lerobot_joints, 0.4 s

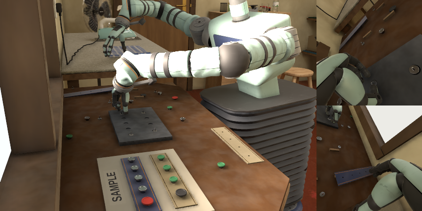R joints 77 103 -44 121 115 -68 39, 521 -296 163, 0 0 -100, 91 42 0, 81, tips 13 -10 103, 18 89 104, 3 90 105. L joints 100 49 -79 77 132 -61 -26, 624 50 26, 0 0 -100, -13 99 0, 10, tips 15 -23 90, 15 -56 92, 5 -36 62. Torso joints 102. Base. Camera 926 990 406, -40 -85 -34, -91 42 0
{"right_j1.pos": 76.8, "right_j2.pos": 103.3, "right_j3.pos": -43.8, "right_j4.pos": 121.0, "right_j5.pos": 114.6, "right_j6.pos": -67.7, "right_j7.pos": 38.7, "right_grip.pos": 100, "right_thumb_x.pos": 12.6, "right_thumb_y.pos": -10.3, "right_thumb_z.pos": 103.3, "right_index_x.pos": 17.8, "right_index_y.pos": 89.0, "right_index_z.pos": 104.3, "right_middle_x.pos": 3.4, "right_middle_y.pos": 89.6, "right_middle_z.pos": 105.3, "left_j1.pos": 99.8, "left_j2.pos": 48.7, "left_j3.pos": -79.0, "left_j4.pos": 77.1, "left_j5.pos": 132.2, "left_j6.pos": -61.0, "left_j7.pos": -26.2, "left_grip.pos": 13, "left_thumb_x.pos": 14.6, "left_thumb_y.pos": -23.3, "left_thumb_z.pos": 90.2, "left_index_x.pos": 14.7, "left_index_y.pos": -55.9, "left_index_z.pos": 91.6, "left_middle_x.pos": 5.0, "left_middle_y.pos": -36.3, "left_middle_z.pos": 62.0, "t1.pos": 102.2, "forward.pos": 0.0, "left.pos": 0.0, "turn_left.pos": 0.0}

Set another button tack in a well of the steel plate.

{"right_j1.pos": 76.7, "right_j2.pos": 103.3, "right_j3.pos": -43.8, "right_j4.pos": 121.0, "right_j5.pos": 114.6, "right_j6.pos": -67.6, "right_j7.pos": 38.6, "right_grip.pos": 100, "right_thumb_x.pos": 12.6, "right_thumb_y.pos": -10.3, "right_thumb_z.pos": 103.3, "right_index_x.pos": 17.8, "right_index_y.pos": 89.0, "right_index_z.pos": 104.3, "right_middle_x.pos": 3.4, "right_middle_y.pos": 89.6, "right_middle_z.pos": 105.3, "left_j1.pos": 102.1, "left_j2.pos": 48.2, "left_j3.pos": -79.6, "left_j4.pos": 78.0, "left_j5.pos": 131.2, "left_j6.pos": -60.5, "left_j7.pos": -21.7, "left_grip.pos": 14, "left_thumb_x.pos": 14.6, "left_thumb_y.pos": -22.9, "left_thumb_z.pos": 90.2, "left_index_x.pos": 14.7, "left_index_y.pos": -55.8, "left_index_z.pos": 91.5, "left_middle_x.pos": 5.0, "left_middle_y.pos": -36.4, "left_middle_z.pos": 62.2, "t1.pos": 102.2, "forward.pos": -0.1, "left.pos": 0.1, "turn_left.pos": 0.0}
